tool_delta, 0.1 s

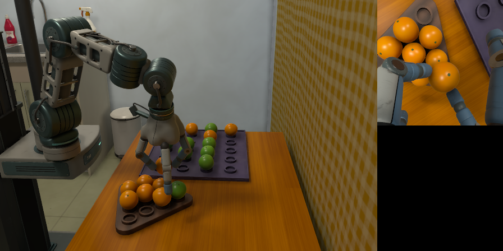R -80 454 858, -3 97 22, 99 0 15, 39, tips 0 -30 157, 98 0 156, 0 28 157, -98 0 156. Base. Camera 580, -1 37 93, 100 3 0

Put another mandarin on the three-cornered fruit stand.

R458465496500502502486t500505498i500500500m500492497r500500500 B500500500
